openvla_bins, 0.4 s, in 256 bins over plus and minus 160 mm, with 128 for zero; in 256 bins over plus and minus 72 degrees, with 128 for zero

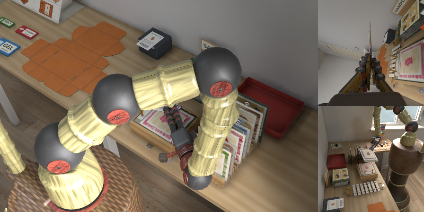R 41 16 1391, -26 -68 68, 40 57 72, 1. Base. Camera 2075, -8 -66 -75

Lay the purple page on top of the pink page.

125 156 170 123 123 152 0 128 128 128
